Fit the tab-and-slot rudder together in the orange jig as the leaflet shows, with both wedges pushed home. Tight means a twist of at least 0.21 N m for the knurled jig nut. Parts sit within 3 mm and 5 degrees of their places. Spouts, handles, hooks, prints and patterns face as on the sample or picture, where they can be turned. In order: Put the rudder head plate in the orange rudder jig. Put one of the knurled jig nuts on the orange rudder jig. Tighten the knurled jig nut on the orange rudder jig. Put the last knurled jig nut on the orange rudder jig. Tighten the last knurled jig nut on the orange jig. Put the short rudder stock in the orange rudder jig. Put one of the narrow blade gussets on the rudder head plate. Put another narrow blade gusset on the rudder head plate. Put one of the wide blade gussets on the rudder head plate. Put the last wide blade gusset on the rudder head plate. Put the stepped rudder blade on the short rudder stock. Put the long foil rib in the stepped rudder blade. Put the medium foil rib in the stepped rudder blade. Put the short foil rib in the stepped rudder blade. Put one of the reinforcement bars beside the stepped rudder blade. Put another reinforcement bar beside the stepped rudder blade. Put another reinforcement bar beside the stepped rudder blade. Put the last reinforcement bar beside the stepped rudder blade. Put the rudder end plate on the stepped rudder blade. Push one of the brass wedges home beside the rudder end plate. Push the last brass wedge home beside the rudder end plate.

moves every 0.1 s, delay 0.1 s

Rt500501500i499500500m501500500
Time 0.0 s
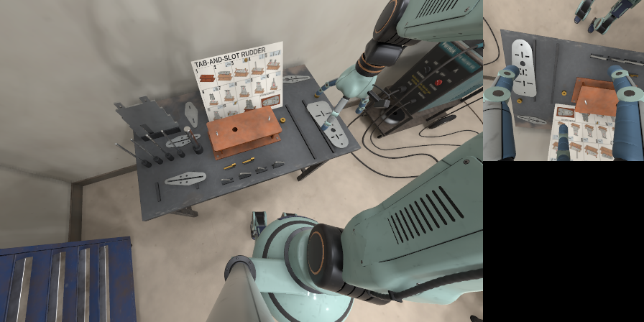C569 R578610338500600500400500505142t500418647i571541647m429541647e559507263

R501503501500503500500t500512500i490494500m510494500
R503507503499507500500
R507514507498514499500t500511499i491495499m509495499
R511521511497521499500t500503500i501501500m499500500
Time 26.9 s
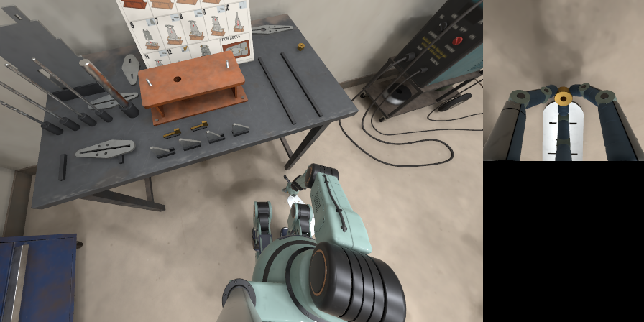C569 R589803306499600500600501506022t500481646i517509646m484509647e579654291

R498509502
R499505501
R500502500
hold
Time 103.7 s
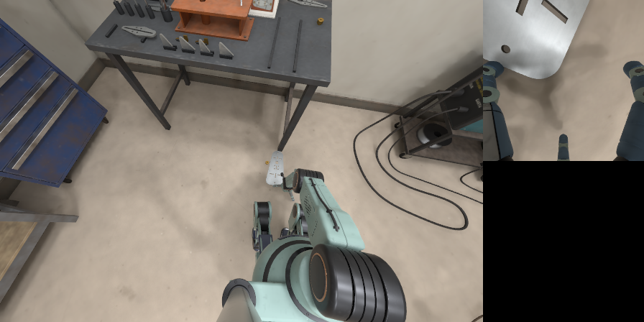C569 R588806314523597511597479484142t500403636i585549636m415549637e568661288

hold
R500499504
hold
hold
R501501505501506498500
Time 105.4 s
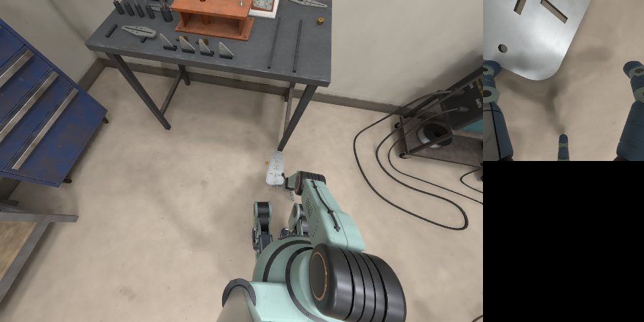C569 R588808314517598513598485485142t500400635i585549636m415549637e570662286

R502495509508511495500t500503502
R502493508510511494500t500504503
R502490509513509492500t500505504
R501487514513505491500t500504502i498499501m502498501
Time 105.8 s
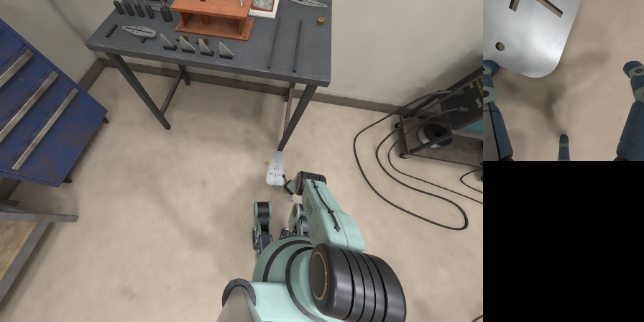C569 R588808313519596520597486478142t500399634i585549636m415550636e570662286

R501486511511508494500t500506503i493496504m507496504
R503487510508511496500t500507503i491495505m510494505
Rt500501501i502501499m498501499
R500499500501505500500
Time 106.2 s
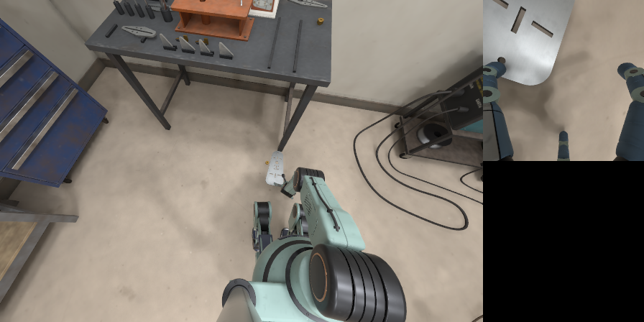C569 R588804316526592531595482474142t500406638i578545640m422545640e568660289

hold
hold
Rt500501501i500500501m501499501
R498497499t500503502i496498503m505497504
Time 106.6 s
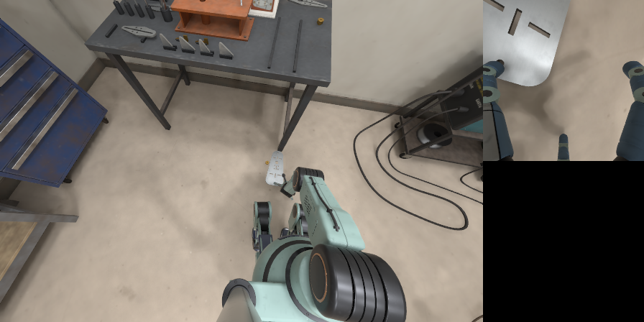C569 R588804316527591531594482472142t500403637i584549637m416549637e567659290

R496495499499500499500t500512506i484491509m517490509
R495496499t500505504i495497504m505497504
R495497499499500499500t500508505i497498502m503498502
R495497498t500500501i501500501m500500501
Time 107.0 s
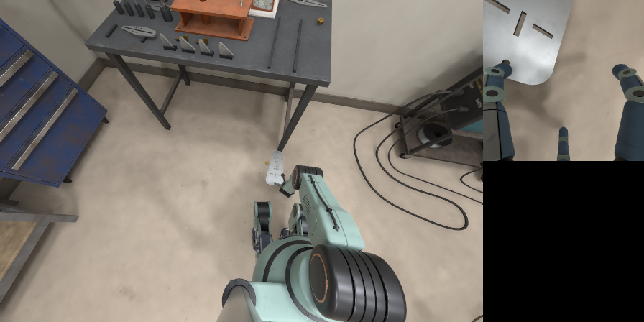C569 R586802316528591530594481472142t500410642i576544643m425543643e566658291

R495498499500500499500t500507505i498499502
R495498499500500498500t500502502
R495498498t500509503i492495504m507496503
R495499499499500499500t500506501i490495504m508496503
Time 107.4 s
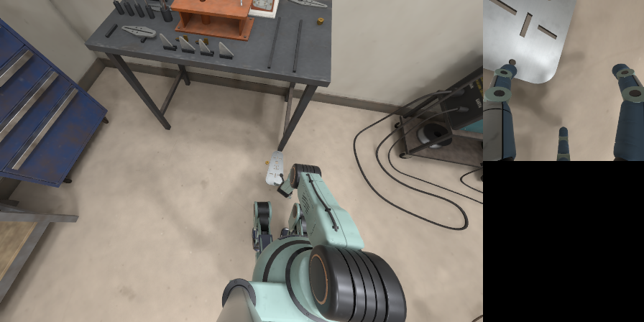C569 R584801315530591529594479472142t500415646i575543644m426543644e564657293

R496499499t500516504i477487507m521488507
R495499499499500499500t500504500i495497500m506496501
R495499499t500504500i499499499m503498500
R495499499500500499500t500503498i503502497m498501497
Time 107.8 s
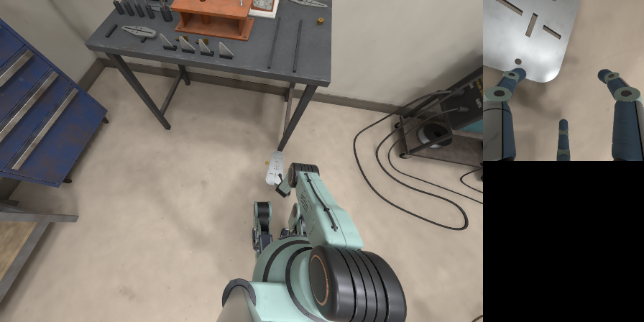C569 R582800315531591528593477472125t500427648i560535649m440535649e562656293

R495500499500500499500t500506499i499500498m501500498
R495500499499500499500t500507499i497498499m502499499
R495500498499500499500t500508500i492495500m508496500
R495500499t500502500i495497500m505497500
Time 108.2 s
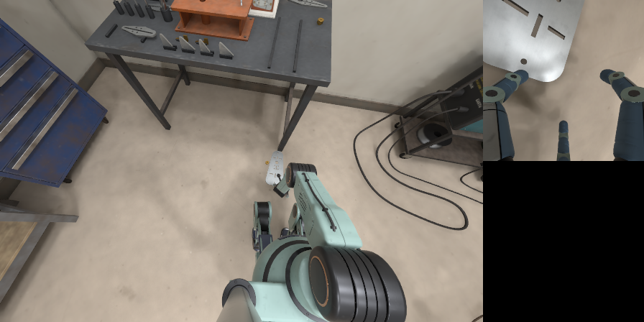C569 R580800314532591528593475472121t500433646i560535646m440535646e560656294

R495501499500500499500t500506500i491495500m509495500
R495501499499500499500t500507500i496497500m504497500
R495501498499500499500t500508500i491495500m509495500
R495501499t500507500i495497500m505497500
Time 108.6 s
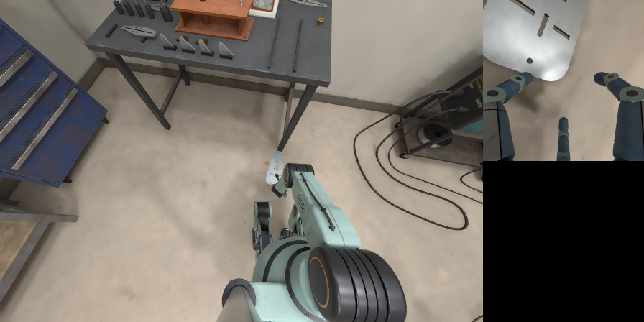C569 R578800314533590527593474472104t500441647i552530646m448530647e557656294

R495501499500500499500t500506500i491495500m505497500
R495502499499500498500t500506500i495497500m504497500
R495502499t500506500i495497500m505497500
R495502499t500499500
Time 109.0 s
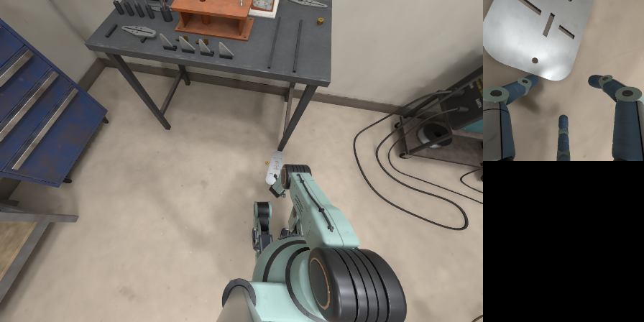C569 R576801313535590526592472473088t500448647i544526646m454526646e555657293

R495502499500500499500t500501500i498499500m503498500
R495504499t500506500i492496500m507496500
R495505499499500499500t500514498i484491497m516491497
Rt500504500i495497500m506497500
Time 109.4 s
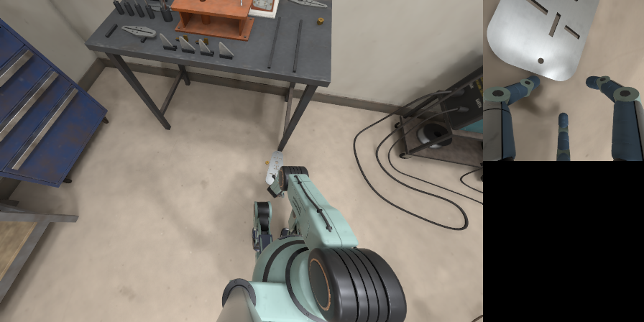C569 R574802313536590526592471473078t500452647i540523647m460523646e553659292

Rt500497500i505503500m496503500
Rt500493501
hold
hold
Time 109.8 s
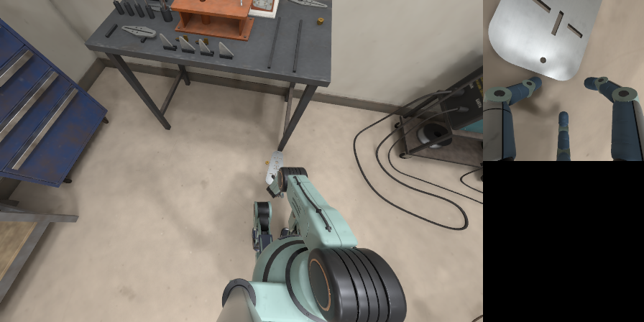C569 R574803312537590525591470473077t500452646i540523646m460523646e552660291

hold
R500502500
R499503501
R499504501
R499504501
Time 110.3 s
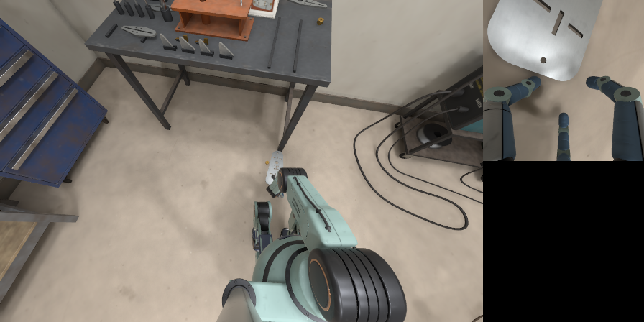C569 R573804313537590525591470473080t500452647i541524646m458524646e552660290

R499504500
R499503500
R500500500
R501499499
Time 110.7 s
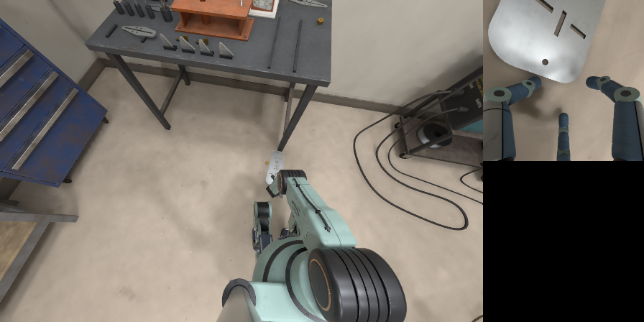C569 R573805313536590525592470473079t500453646i541524646m458524646e552662289

Rt500498500
hold
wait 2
R499500501500499500500
R499500503
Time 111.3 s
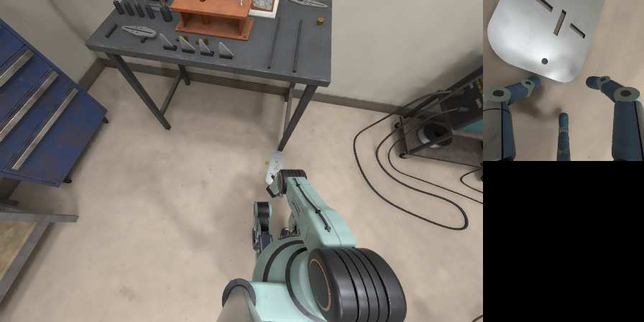C569 R573805313537590525591470473081t500451646i541524646m458524646e552661289

R500500504500499500500t500501500
R500500503500499501500
R500500503
R500500504500499500500
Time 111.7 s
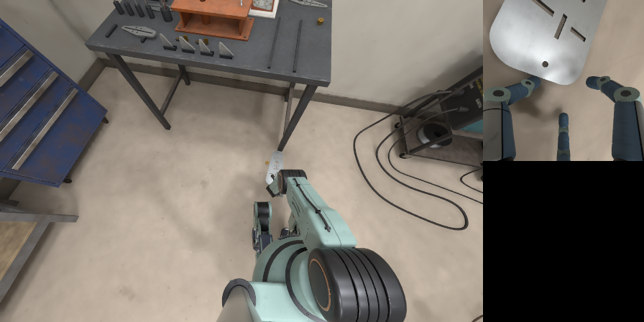C569 R573805314536590526592471474080t500452646i541524646m458524646e552661289

R501500503
R501500504t500499500
hold
hold
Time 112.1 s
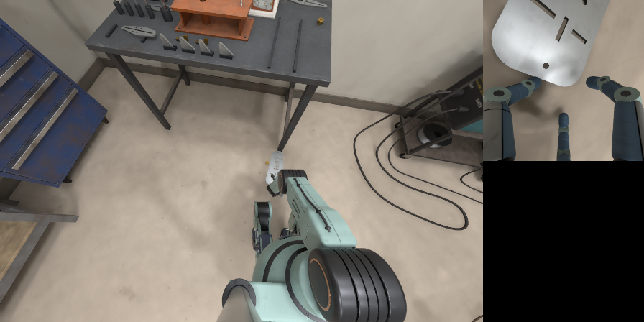C569 R573805315535590525593471476080t500453646i542524646m458524646e552662289

R502500502499501501500t500498501
R502500501497501502500
R502501501496500502500t500498501
R502501501495500503500
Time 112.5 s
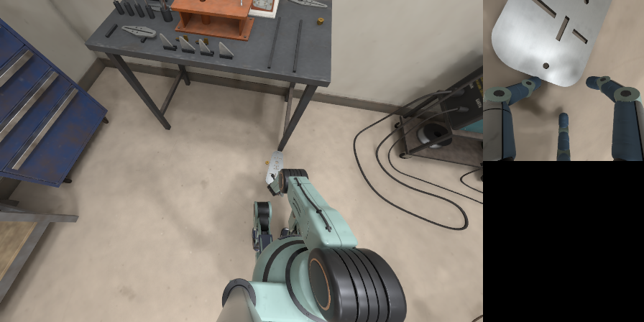C569 R573805315533591523593472477080t500452647i542524646m458524646e553661290

R502501502495500503500t500498500
R501501503496500503500
R501501504
R501501505
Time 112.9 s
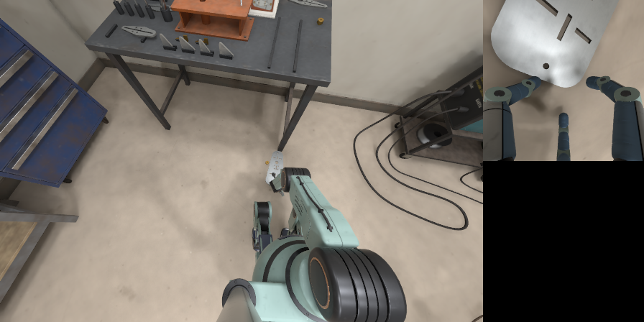C569 R573805315529594517595475480080t500452647i542524646m458524646e555660291

R502500506
R502500507
R502500507t500496501
hold
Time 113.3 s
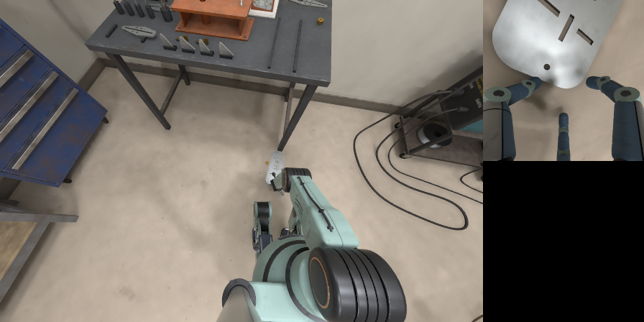C569 R573806316527595516595476481079t500453646i542524646m458524646e556660290

R502499507
Rt500495501
Rt500494501
R503499510
R503499514
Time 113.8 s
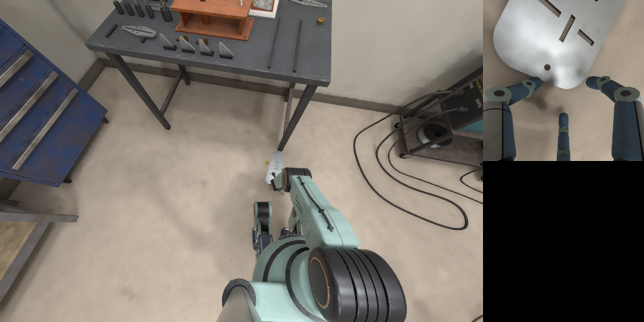C569 R573806316527595515595476482079t500453646i542524646m458524646e556660290

R504499517502503498500t500493501
R504499519
Rt500492502
R504498518t500491502
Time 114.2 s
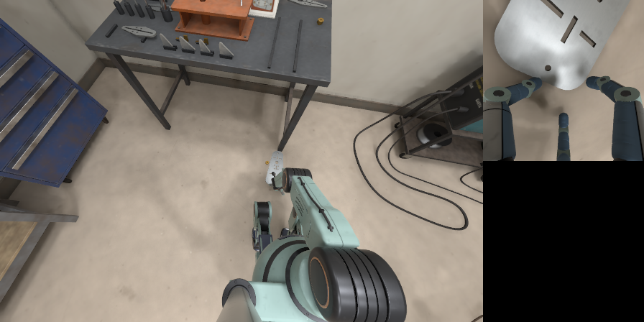C569 R573806316526596513596476485079t500454646i542524646m458524646e556661290

Rt500490502
Rt500490502
Rt500489502
R505497518
R505496519t500489502
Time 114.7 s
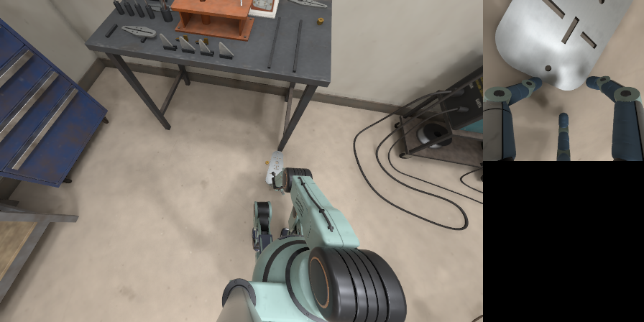C569 R573806316525596513596477486079t500454646i542524646m458524646e557660290

R504493519t500489502
R503490519
R502487519
R503484519t500501500
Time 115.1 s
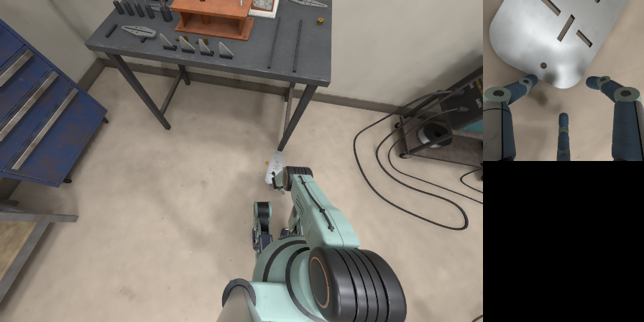C569 R574804316526596513596475487086t500443648i542524646m458524646e557659291

R504481518t500509500
R501485504t500510499
R500485502t500508499
R501485501t500506499
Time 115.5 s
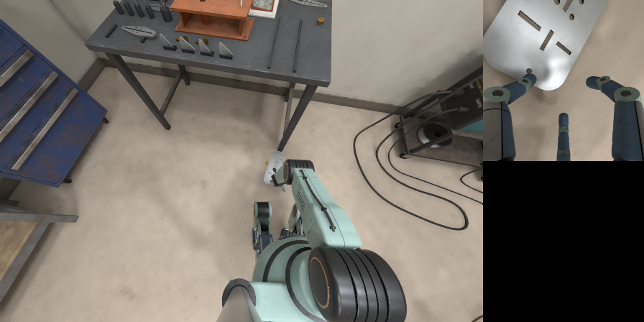C569 R574798322528595516595475481085t500446648i542524646m458524646e556652297

R501488502
R500491501
hold
hold
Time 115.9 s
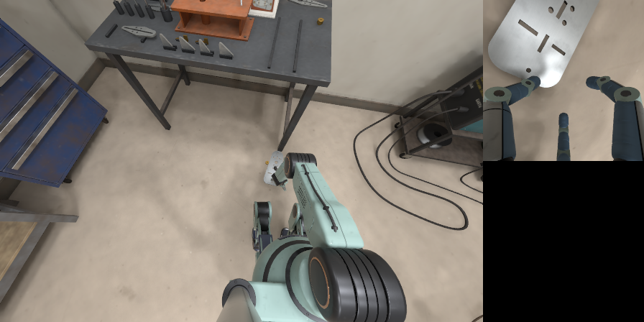C569 R575792322529594516595475480081t500451647i542524646m458524646e556646301

hold
R497504496500501500500
R494509492500502500500
R491511489500503500500
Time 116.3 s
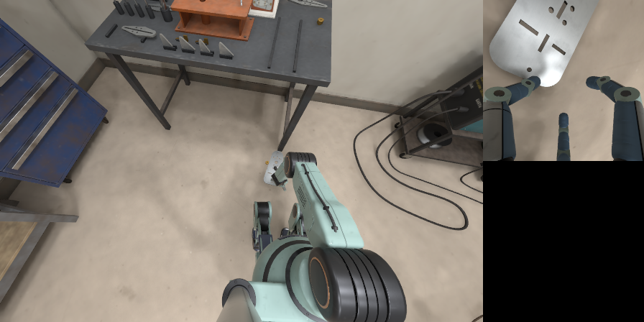C569 R574793322529594516594475479081t500451647i542524646m458524646e556647301

R490512487500503500500
R491513488500503500500
R492513490
R495512494500501500500
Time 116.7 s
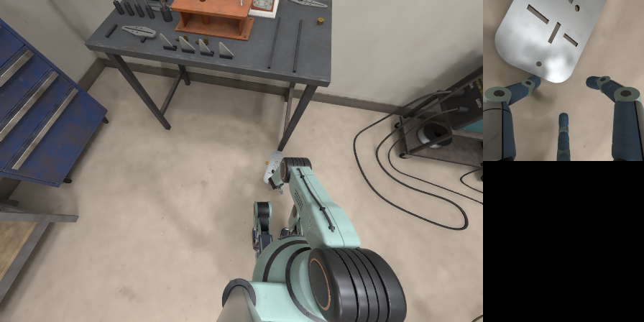C569 R570798316530594515593475475081t500451647i542524646m458524646e553652297

R497512497
R499512499
R500511501
R501507503
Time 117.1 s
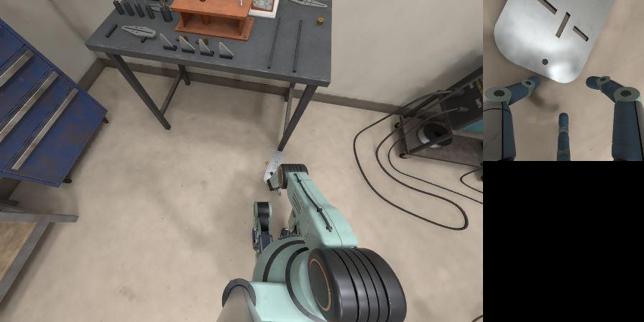C569 R569803315530594514593474474081t500451647i542524646m458524646e552658293

R501503505
R501501505
R501501504
R501500504
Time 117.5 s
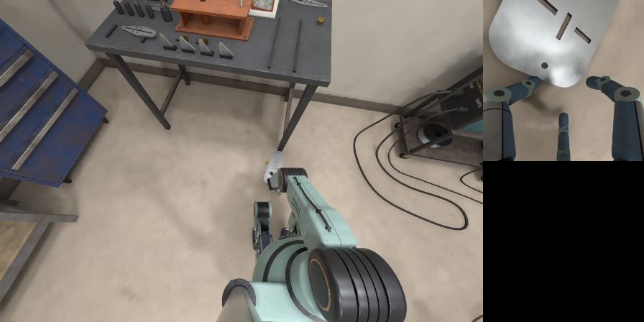C569 R569805316530594514593475474080t500452647i542524646m458524646e552660290

R501500504
hold
hold
R502499507t500498500
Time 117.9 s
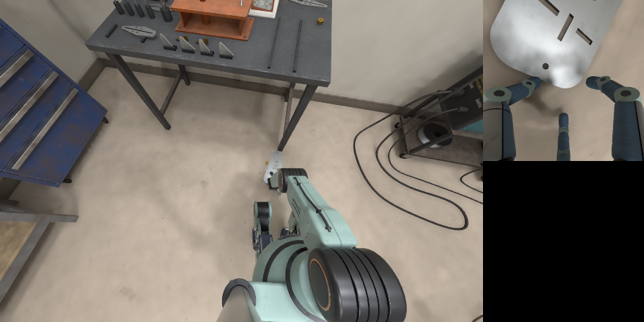C569 R569805316529595514594475475080t500453646i542524646m458524646e552660290

R503499511
R504499515
R505498517t500497501
R505497517
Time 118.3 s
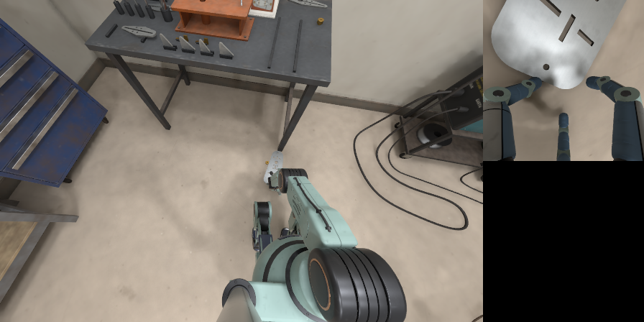C569 R569806316528595513594475477079t500454645i542524646m458524646e552661290

Rt500496502
Rt500496502
Rt500496502
hold
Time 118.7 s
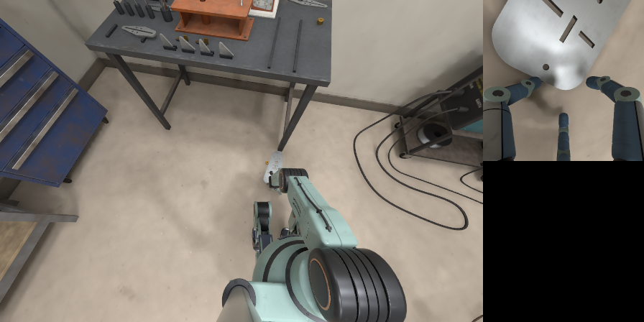C569 R569806317527596512595476480080t500452646i542524646m458524646e553661290

hold
hold
hold
hold
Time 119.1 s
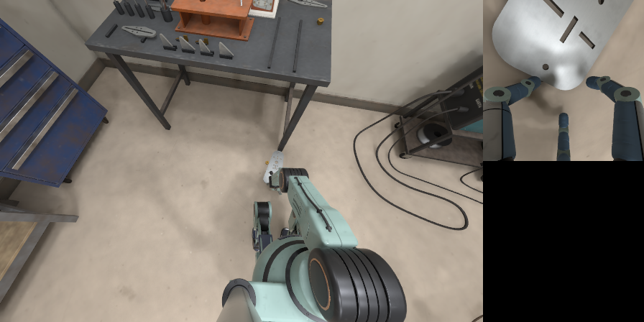C569 R569806317526596512595476480081t500452647i542524646m458524646e553660290

R505497515t500497501
hold
R505497515
hold
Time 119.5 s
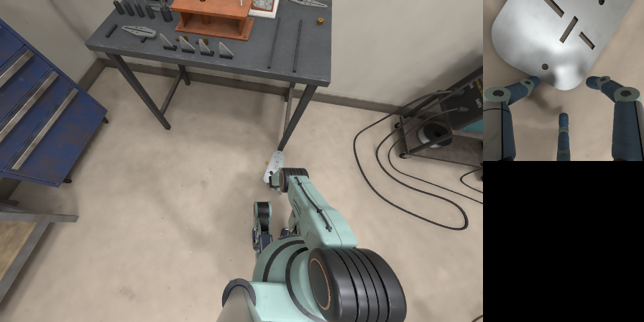C569 R569805317527596512595476480081t500450647i542524646m458524646e553660290

hold
Rt500499501
hold
Rt500500501
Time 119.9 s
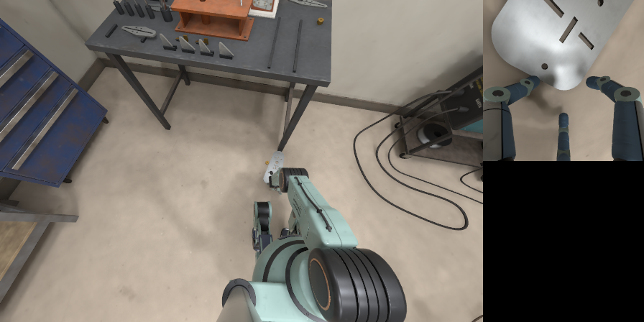C569 R569805317527596512595476480082t500450647i542524646m458524646e553660290

hold
Rt500501501
R504496515
hold
R504496515t500502500
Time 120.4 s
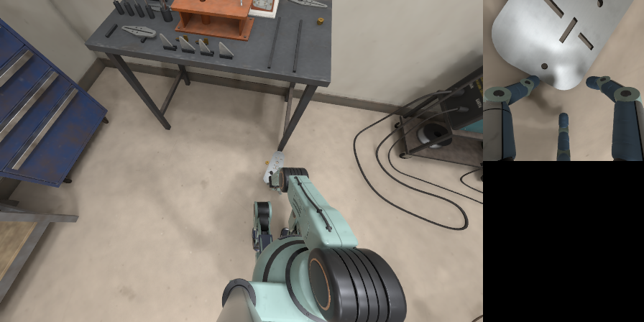C569 R569805317527596512595476480082t500449647i542524646m458524646e553660290

Rt500503500
hold
Rt500504500
R504496515t500505500
R504495515
Rt500506499
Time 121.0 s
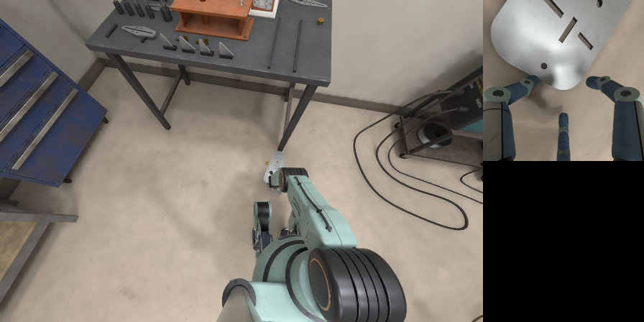C569 R569805317528595512595475480082t500449647i542524646m458524646e553660290

R504495515t500507499
Rt500508499
hold
Rt500509499
R503495515
R503493515t500509499
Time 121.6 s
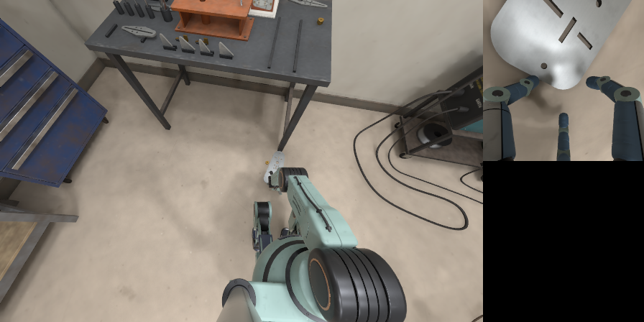C569 R569805317529595512594474480082t500449647i542524646m458524646e552660290

Rt500509499
hold
R503495515
Rt500497500
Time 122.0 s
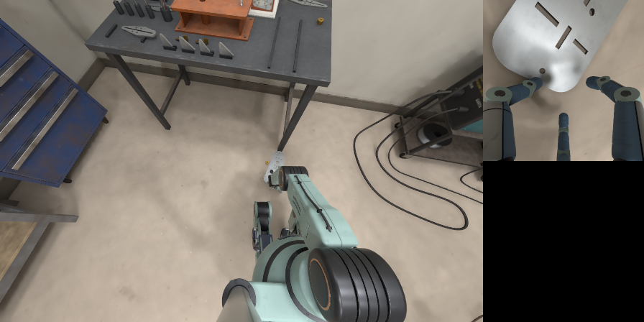C569 R570803321529595514594474477077t500457646i542524646m458524646e553659292

Rt500494501
R501500500501502500500t500494501
R501499501502503499500
R501498501504504498500
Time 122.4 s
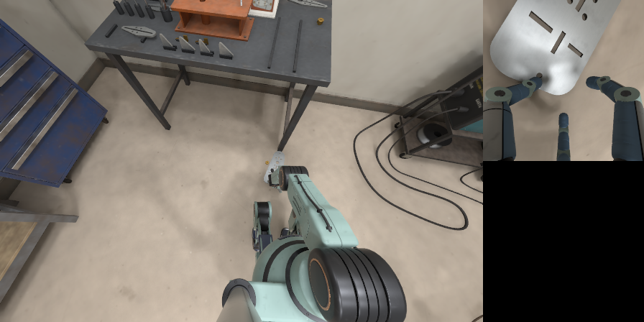C569 R570803321530594514593475474080t500453647i542524646m458524646e553659292

R501500501505506498500t500499500
R502501501505506498500
R501501501505505498500
R501501501504503499500
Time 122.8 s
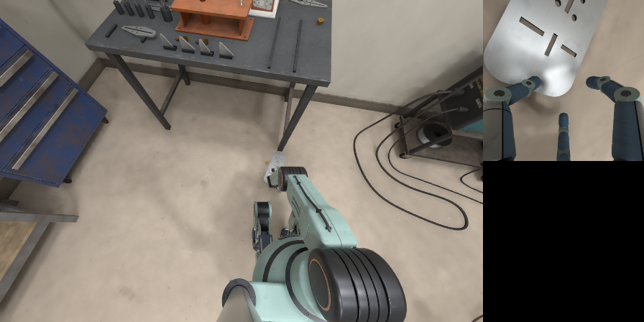C569 R571803321534593518590474465080t500452647i542524646m458524646e552659291

hold
hold
hold
hold
R499501500
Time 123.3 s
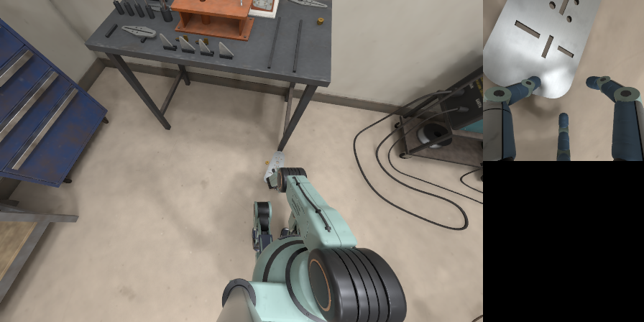C569 R571803321535592520589475462081t500452647i542524646m458524646e551660290

R499502499
R500503499
R500503499
R500503499
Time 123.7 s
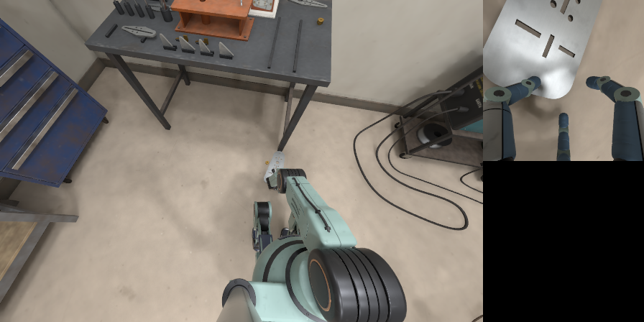C569 R571804321535592520589475462081t500452647i542524646m458524646e551661290

R500503500
hold
R501500500
hold
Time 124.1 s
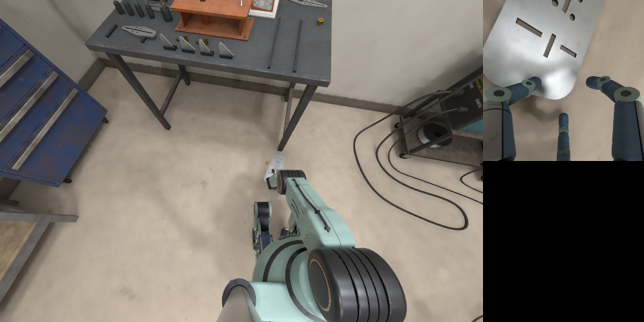C569 R571804321534592520589475462080t500453646i542524646m458524646e551662289

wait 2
R500500500t500499500
Rt500498500
R501500500500501499500
R504500499
R507500498
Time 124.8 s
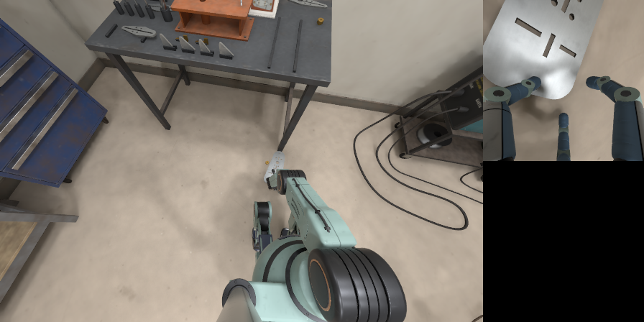C569 R571804321535592520589475461080t500452646i542524646m458524646e551662289

R509500498t500499501
R511500498t500502501
R512500497t500504501
R513501497t500508501
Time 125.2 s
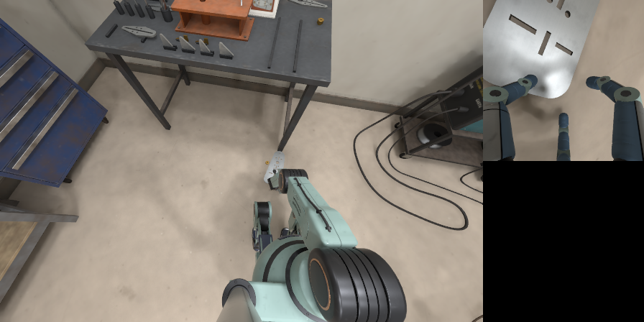C569 R573804321534592520589476462085t500445646i542524646m458524646e553661290

R513501497t500510500
R514501497t500513500
R514502496t500515500
R512501496t500519500
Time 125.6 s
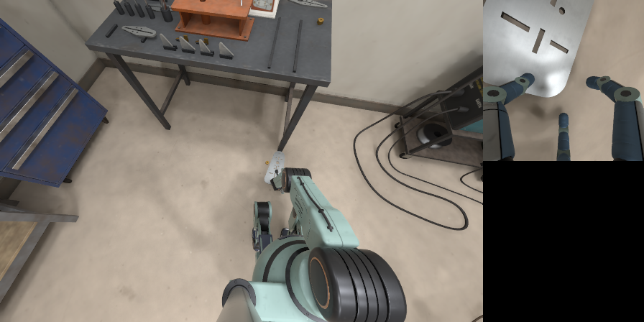C569 R577804320532592521590477463088t500441646i542524646m458524646e556660290

Rt500521500
Rt500523500
Rt500523499
Rt500522499
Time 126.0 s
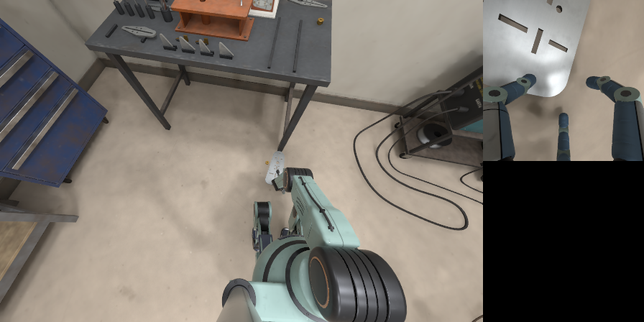C569 R578804320532593521590478462085t500446647i542524646m458524646e557660290

R506501497
R500500499t500495500
R495499501t500487501
R493497501t500487501
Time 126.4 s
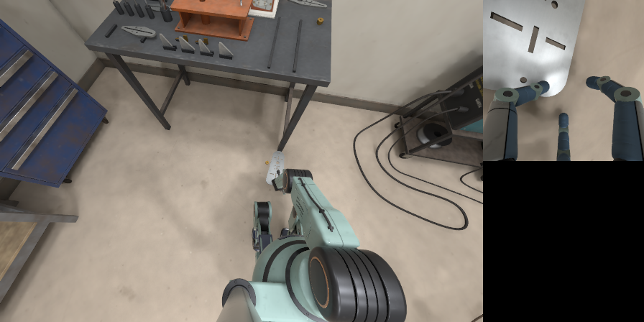C569 R580804319535592520589475461071t500465646i542524646m458524646e557661289

R493495501t500491500
R495494500499499500500t500496500
R496495497498497500500
R497497494497495501500
